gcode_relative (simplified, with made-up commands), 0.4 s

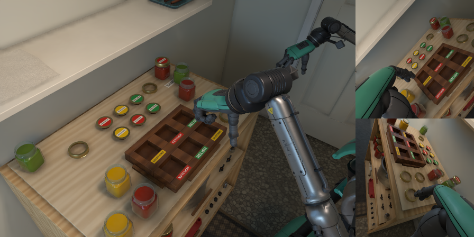R 552 -152 190, 0 1 -100, 42 91 1, 96, tips 15 -12 123, 24 105 124, 6 106 125, -10 40 67, -22 39 60. L 395 444 349, 0 0 -100, -100 1 0, 96, tips 15 12 123, 24 -105 124, 6 -106 125, -10 -40 66, -22 -39 60. Base. Camera 93 811 812, 56 -46 -69, -60 -80 4

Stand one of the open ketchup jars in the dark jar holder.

M100 (base) 11.9 17.1 -0.2
